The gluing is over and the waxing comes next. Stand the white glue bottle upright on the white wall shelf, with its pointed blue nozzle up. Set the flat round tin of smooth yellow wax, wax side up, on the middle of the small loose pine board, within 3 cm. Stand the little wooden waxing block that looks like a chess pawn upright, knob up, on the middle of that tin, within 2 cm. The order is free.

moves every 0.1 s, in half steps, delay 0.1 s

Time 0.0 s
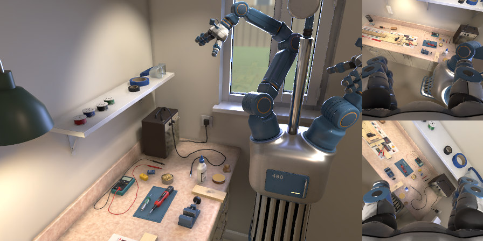C524 R528556588432572487457475586115t500428616i515570617m485570617e630559597 L631565478417555511508491599114t500572616i515429617m485429617e724559528

hold
R500494500 L500494500
R500480500e500482500 L500480500e500482500
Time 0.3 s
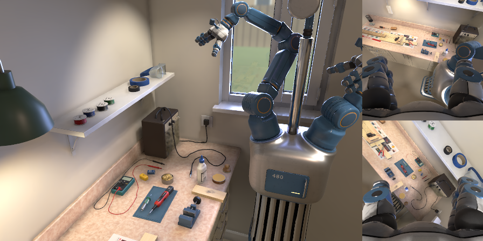C524 R528556588432572487457475586115t500428616i515570617m485570617e630559597 L631565478417555511508491599114t500572616i515429617m485429617e724559528

R500464500e500464500 L500464500e500464500
R500454500e498456501 L500454500e500456500
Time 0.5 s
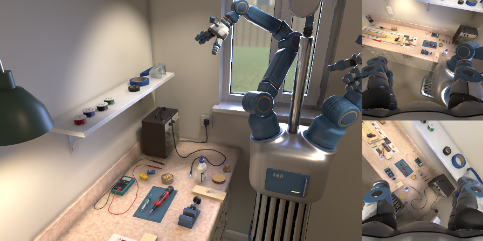C524 R528553588432572487457475586115t500428616i515570617m485570617e630557597 L631562478417555511508491599114t500572616i515429617m485429617e724558528

R500452500e497456499 L500452500e498458501
R500456500e497458499 L500454500e498458501
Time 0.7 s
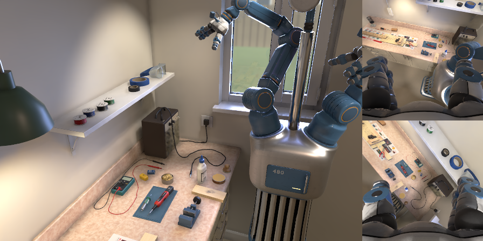C524 R528548588432572487457475586115t500428616i515570617m485570617e629552597 L631556478417555511508491599114t500572616i515429617m485429617e724553528

R500466500e503462501 L500466500e503462501
R500484500e505476503 L500484500e504474501
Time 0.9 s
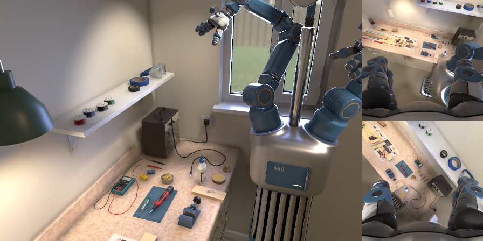C524 R528543588432573487457475586115t500428616i515570617m485570617e629547596 L631552478417555511508491599114t500572616i515429617m485429617e724548528

hold
hold
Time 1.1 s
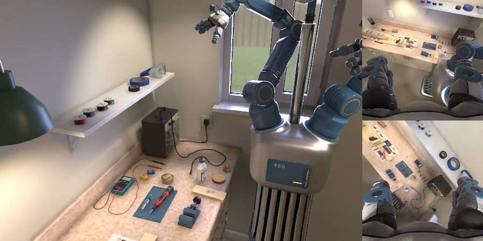C524 R528542588432573487457475586115t500428616i515570617m485570617e630544597 L631551478417555511508491599114t500572616i515429617m485429617e724545528

hold
hold
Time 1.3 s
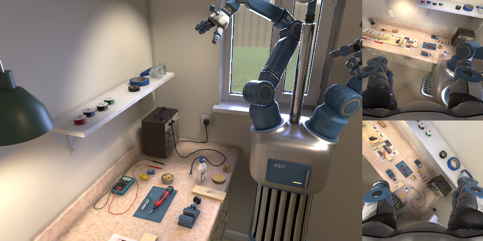C524 R528542588432572487457475586115t500428616i515570617m485570617e630544597 L631551478417555511508491599114t500572616i515429617m485429617e724545528

hold
R497500499
R494502494499500498500
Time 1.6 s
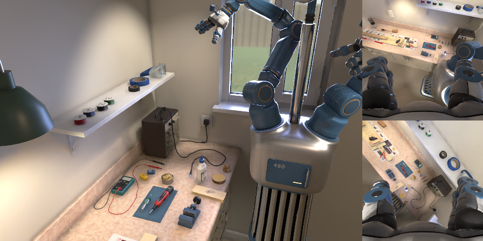C524 R528542588432572487457475586115t500428616i515570617m485570617e630544597 L631551478417555511508491599114t500572616i515429617m485429617e724545528

R487508487497500497500
R478512478494500496500
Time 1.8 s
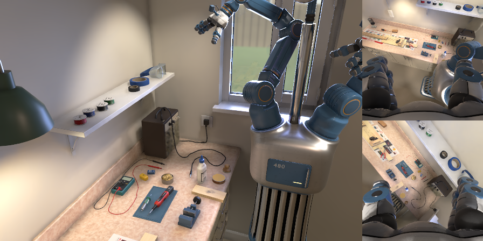C524 R527542587433573487456476587115t500428616i515570617m485570617e629544597 L631551478417555511508491599114t500572616i515429617m485429617e724545528

R471518470493500492500
R466526461490500489500
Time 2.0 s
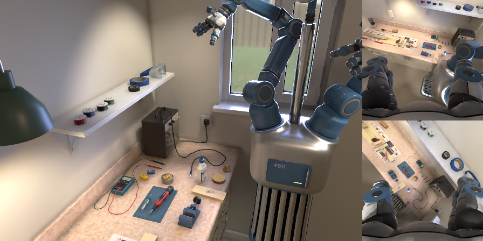C524 R524544584435574485456479587115t500428616i515570617m485570617e628542596 L631551478417555511508491599114t500572616i515429617m485429617e724545528

R459534455489500487500
R455542450487500486500e459472484
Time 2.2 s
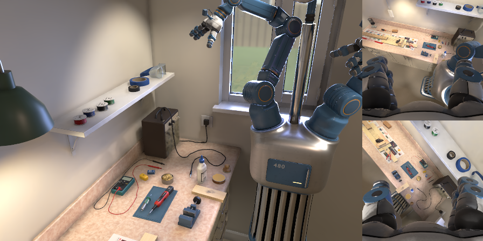C524 R520547579438577482455484588115t500428616i515570617m485570617e624540595 L631551478417555511508491599114t500572616i515429617m485429617e724545528

R454548444484502484500
R452558438483506480500
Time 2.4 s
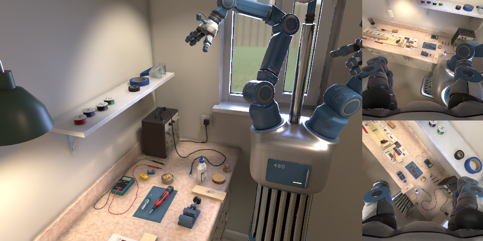C524 R515552573443579478455492589115t500428616i515570617m485570617e619537594 L631551478417555511508491599114t500572616i515429617m485429617e724545528

R450568433482508477500
R451578430481510475500
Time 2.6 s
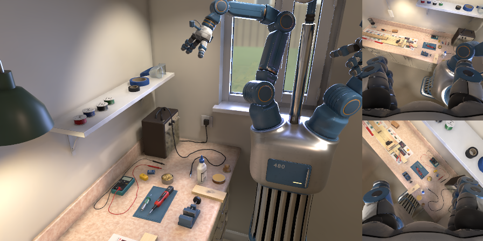C524 R510559566449582474457501590115t500428616i515570617m485570617e613533592 L631551478417555511508491599114t500572616i515429617m485429617e724545528

R455588429480512473500 L498500501
R461598429479516469500
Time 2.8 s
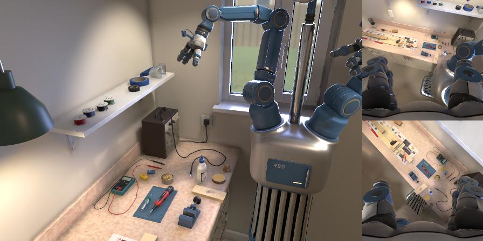C524 R504569558457585470461512591115t500428616i515570617m485570617e605530590 L631551478417555511508491599114t500572616i515429617m485429617e724545528

R467608429478520465500e413478468
R472618431479524463500e407484464
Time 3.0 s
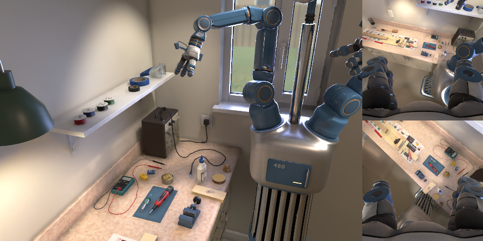C524 R500580550466587466470524592115t500428616i515570617m485570617e596528587 L631551478417555511508491599114t500572616i515429617m485429617e724545528

R482626434480528460500
R492632439482534460500
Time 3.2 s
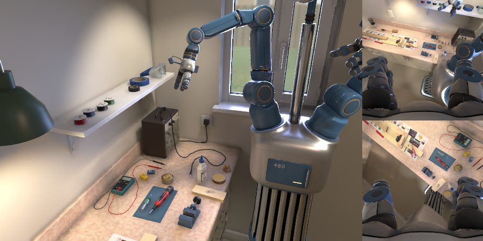C524 R497594542476589462484535592115t500428616i515570617m485571617e586526583 L631551478417555511508491599114t500572616i515429617m485429617e724545528

R502638444485538456500
R512642449490540457500
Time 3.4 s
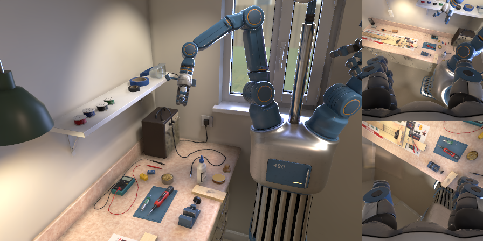C524 R496609536485590459503542591115t500428616i515570617m485571617e574526579 L630551478417555511508491599114t500572616i515429617m485429617e724545528

R517642450493540462500
R517638450497538472500
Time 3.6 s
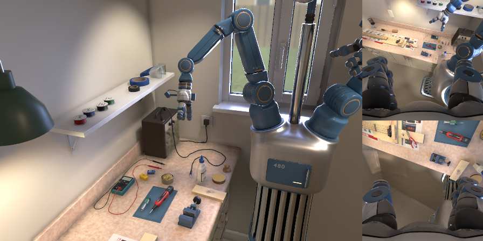C524 R498625530493590458523543587115t500428616i515570617m485571617e562528575 L631551478417555511508491599114t500572616i515429617m485429617e724545528

R509636453503534484500
R500636464512530498500
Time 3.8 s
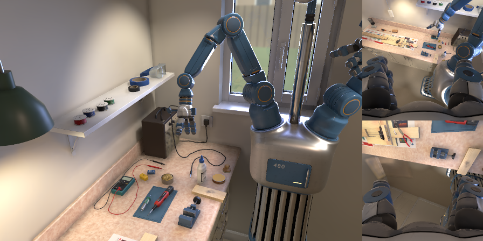C524 R500640525496591458540540583115t500428616i515570617m485571617e551531570 L631551478417555511508491599114t500572616i515429617m485429617e724545528

R495630485519526506500
R494622506523526513500
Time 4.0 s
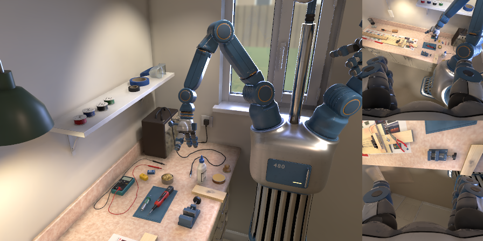C524 R499656521492593464549535580115t500428616i515570617m485571617e540537564 L631551478417555511508491599114t500572616i515429617m485429617e724545528

R494614521527524516500
R499604534529522518500
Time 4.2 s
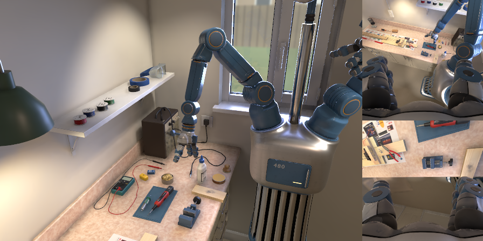C524 R499669522485595474555530578115t500428616i515570617m485571617e531544559 L630551478417555511508491599114t500572616i515429617m485429617e724545528

R507594540529520518500
R514586542530518519500
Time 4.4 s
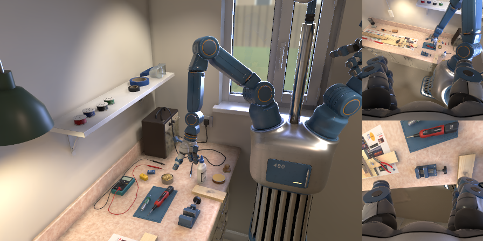C524 R499681526477596486559525576115t500428616i515570617m485571617e523552555 L631551478417555511508491599114t500572616i515429617m485429617e724545528

R521576544530514519500e454578463
R526564546531510517500e460580469
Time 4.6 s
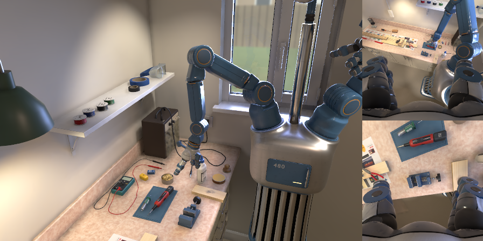C524 R501690531470595499563521575115t500428616i515570617m485571617e517561551 L631551478417555511508491599114t500572616i515429617m485429617e724545528

R529554547529508518500e466580469
R532546544529506518500e473578469
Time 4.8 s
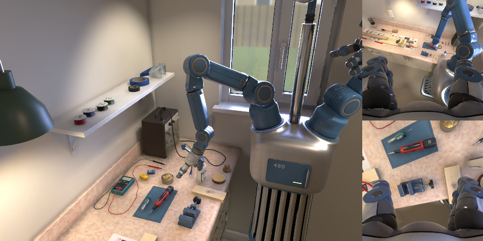C524 R504697536465593511564516575115t500428616i515570617m485571617e513569547 L631551478417555511508491599114t500572616i515429617m485429617e724545528

R533536542527504516500e480576471
R534526539527502516500e483572476
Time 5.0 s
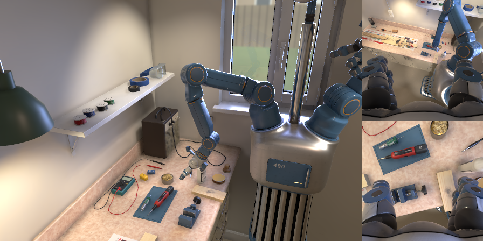C524 R507702541459589521565512575115t500428616i515570617m485571617e510578544 L631551478417555511508491599114t500572616i515429617m485429617e724545528

R532518533524500515500e488570479
R532514531522498514500e491562480
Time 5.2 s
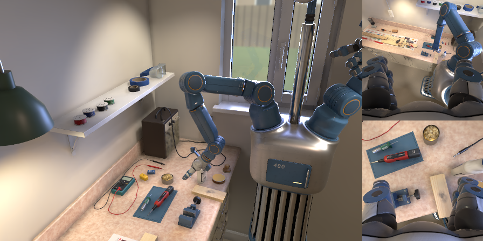C524 R511704545454583530565509576115t500428616i515570617m485571617e508586541 L631551478417555511508491599114t500572616i515429617m485429617e724545528

R531510528519498513500e494560483
R529506522517498511500e497556486
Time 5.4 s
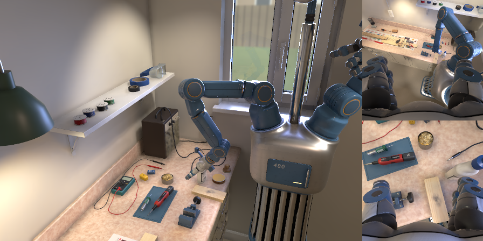C524 R515706549449579536564506577115t500428616i515570617m485571617e507593539 L631551478417555511508491599114t500572616i515429617m485429617e724545528

R525502517516496509500e500548487
R520500516513496508500e502542489
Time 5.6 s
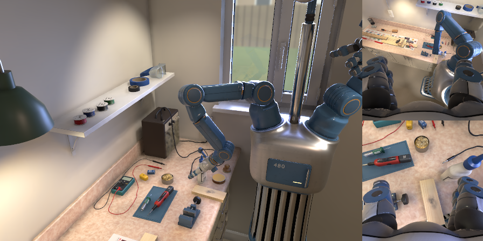C524 R518706551446574540563504578115t500428616i515570617m485571617e507599538 L631551478417555511508491599114t500572616i515429617m485429617e724545528

R517498513511496507500e502536493
R516498509508496506500e504532492
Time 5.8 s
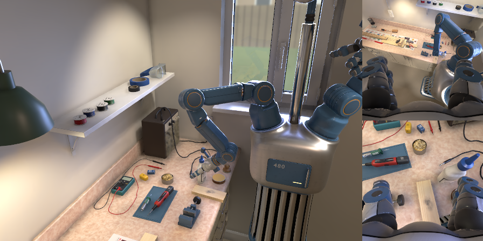C524 R520706552443570542561502579115t500428616i515570617m485571617e507604537 L631551478417555511508491599114t500572616i515429617m485429617e724545528

R511500507508498504500e503524495
R508498504505498503500
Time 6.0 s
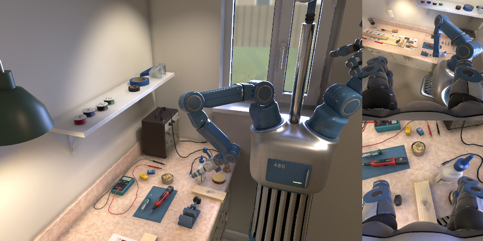C524 R521706553441568544560501580115t500428616i515570617m485571617e507607536 L631551478417555511508491599114t500572616i515429617m485429617e724545528

hold
R501500502501500502500
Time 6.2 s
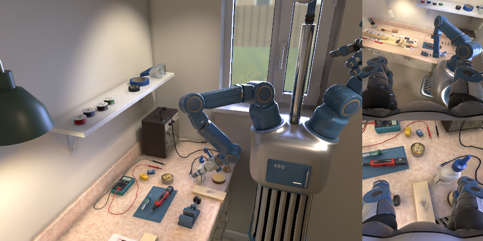C524 R522706554440567544559500580115t500428616i515570617m485571617e507609536 L631551478417555511508491599114t500572616i515429617m485429617e724545528

hold
R500500500
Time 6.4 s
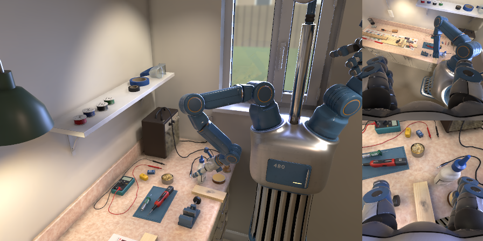C524 R522706554440566545560500580115t500428616i515570617m485571617e507609535 L631551478417555511508491599114t500572616i515429617m485429617e724545528

hold
R503502503t500502500i500496500m500496500
R509508514500498500500t500509500i500491500m500491500
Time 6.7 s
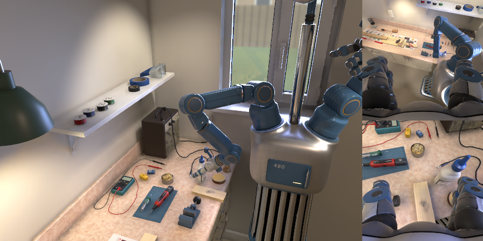C524 R522706554440566545560500580115t500428616i515570617m485570617e507609535 L631551478417555511508491599114t500572616i515429617m485429617e724545528

R515516526t500509501i500494501m500494501
R524526545501496502500t500504502i500498501m500498501
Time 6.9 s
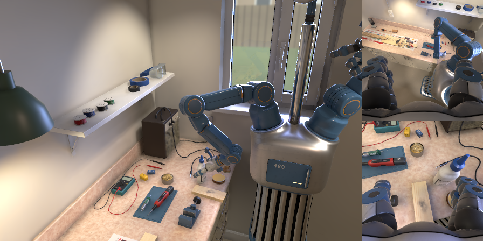C524 R523707556439566544559500581109t500433617i515565618m485565618e507611535 L631551478417555511508491599114t500572616i515429617m485429617e724545528

R530534557503494503500t500500499i500499499m500499499
R533542567504492505500t500502499i500497499m500497499
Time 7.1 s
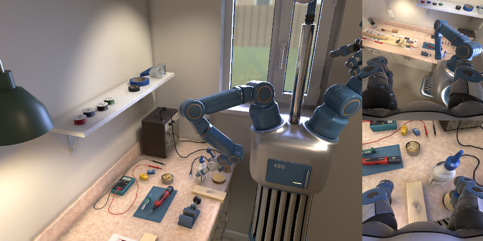C524 R526710561438565544558500582106t500435617i515564618m485564618e507616536 L631551478417555511508491599114t500572616i515429617m485429617e724545528

R526546569501492504500t500506498i500494499m500494499
R505544564501496502500t500510499i500490499m500490499
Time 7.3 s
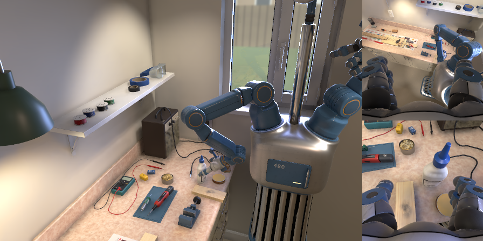C524 R530716569436564542555500584103t500436617i515562618m485562618e508626538 L631551478417555511508491599114t500572616i515429617m485429617e724545528

R484540554t500501500i500499500m500499500
R473532539t500500499i500500499m500500499
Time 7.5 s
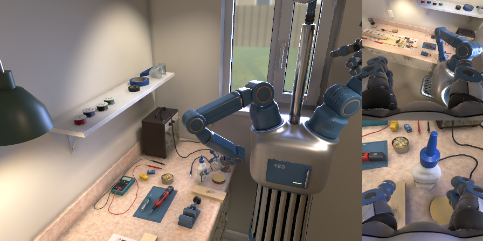C524 R529720576435563542554500584092t500442616i515557617m485557617e509633541 L631551478417555511508491599114t500572616i515429617m485429617e724545528

R472524524t500504500i500497500m500497500
R477516514t500504500i500496500m500496500
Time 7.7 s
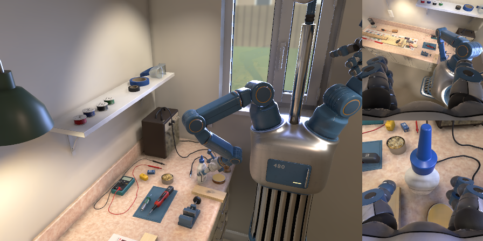C524 R526724579435563542554500584095t500441616i515558617m485558617e509634544 L630551478417555511508491599114t500572616i515429617m485429617e724545528

R485508511t500501500i500499500m500499500
R493504504500498500500t500501500i500499500m500499500
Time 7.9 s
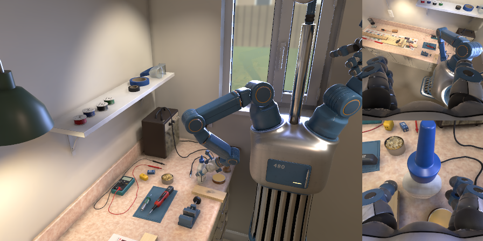C524 R524725581435563542554500584089t500444616i515555617m485555617e509634545 L631551478417555511508491599114t500572616i515429617m485429617e724545528

R498500501t500505500i500495500m500495500
Rt500502500i500497500m500497500
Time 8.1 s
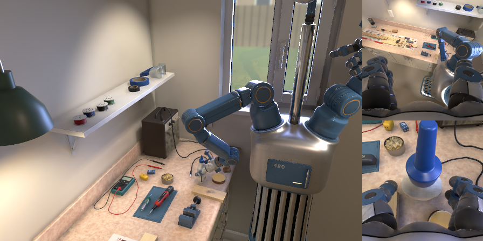C524 R523726581434563541553500585089t500444616i515555617m485555617e509634546 L631551478417555511508491599114t500572616i515429617m485429617e724545528

Rt500503500i500497500m500497500
Rt500501500i500499500m500499500
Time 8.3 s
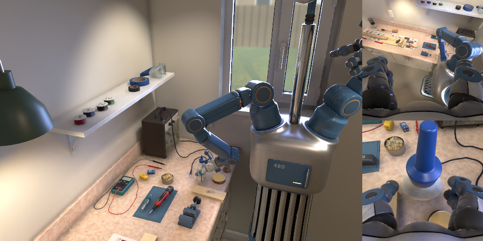C524 R523726581434563541553500585083t500446616i515552617m485552617e509634546 L631551478417555511508491599114t500572616i515429617m485429617e724545528

Rt500506500i500494500m500494500
Rt500511500i500489500m500489500
Rt500512500i500488500m500488500
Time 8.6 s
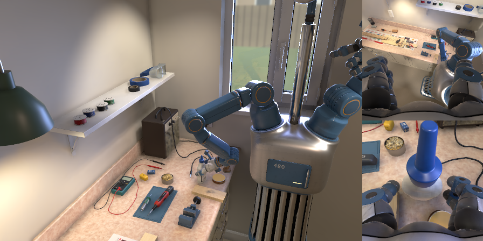C524 R523726581434563541553500585079t500449616i515550617m485550617e509634546 L631551478417555511508491599114t500572616i515429617m485429617e724545528

Rt500512500i500488500m500488500
Rt500511500i500488500m500488500
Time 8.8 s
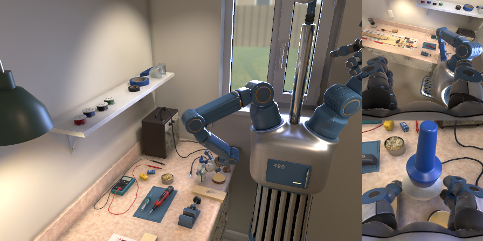C524 R523726581434563541553500585065t500456616i515543617m485543617e509634546 L631551478417555511508491599114t500572616i515429617m485429617e724545528

Rt500502500i500499500m500499500
Rt500505498i500496499m500497499
Rt500510497i500494498m500494498
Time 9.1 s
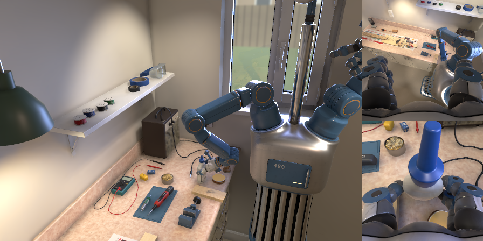C524 R523726581434563541553500585059t500458617i515540618m485540618e509634546 L631551478417555511508491599114t500572616i515429617m485429617e724545528

hold
Rt500512497i500490498m500491498
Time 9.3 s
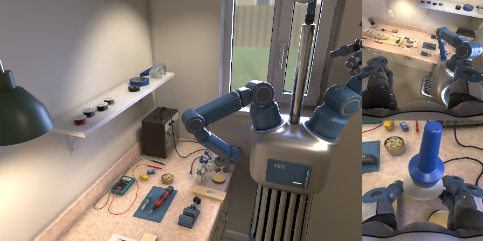C524 R523726581434563541553500585059t500459616i515541617m485540617e509634546 L631551478417555511508491599114t500572616i515429617m485429617e724545528

hold
Rt500511498
hold
R500494500
R500478500
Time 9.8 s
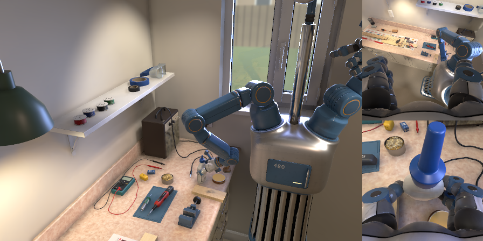C524 R523726581434563541553500585058t500460615i515541617m484540617e509634546 L631551478417555511508491599114t500572616i515429617m485429617e724545528

R498458501
R495432497
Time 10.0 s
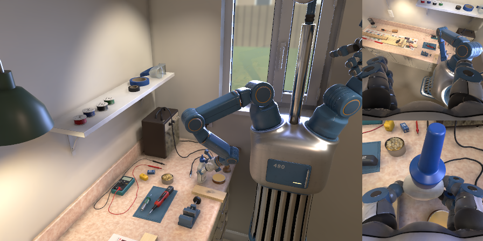C524 R523724581434563541553500585058t500460616i515541617m484540617e508632545 L630551478417555511508491599114t500572616i515429617m485429617e724545528

R487414494500502500500
R475404487
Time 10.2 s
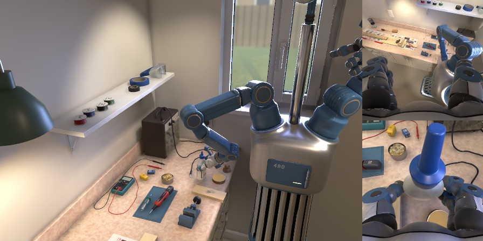C524 R523717581434563541553500585058t500460616i515541617m484540617e507626545 L630551478417555511508491599114t500572616i515429617m485429617e724545528

R463404483
R449410479
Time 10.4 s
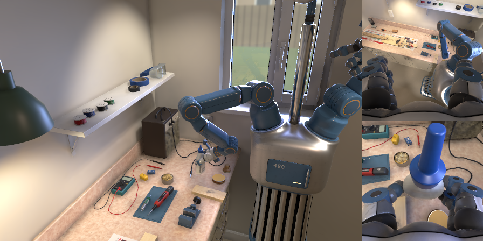C524 R520706580435563542554500584058t500460616i515541617m484540617e505614545 L630551478417555511508491599114t500572616i515429617m485429617e724545528

R440416474
R433422470501502502500
